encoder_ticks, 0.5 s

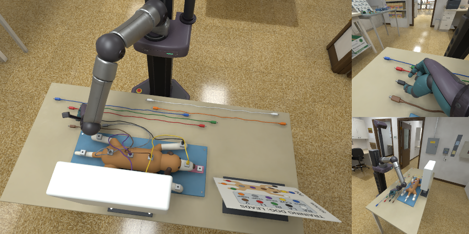R joints 18 74 -4 66 140 -74 16, 474 -336 42, 1 -61 -79, -100 -1 0, 12, tips 15 27 125, 16 67 125, 7 43 74, -10 40 66, -22 39 59. Torso joints 756. Base. Camera 920 159 1079, -44 0 -90, -12 99 5
2253,2891,1997,2804,3643,1204,2225,12,15,27,125,16,67,125,7,43,74,-10,40,66,-22,39,59,756,0,0,2048

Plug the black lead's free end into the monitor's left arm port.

2278,2955,1996,2729,3644,1197,2217,13,15,27,125,15,66,125,7,43,74,-10,40,66,-21,40,59,756,0,0,2048
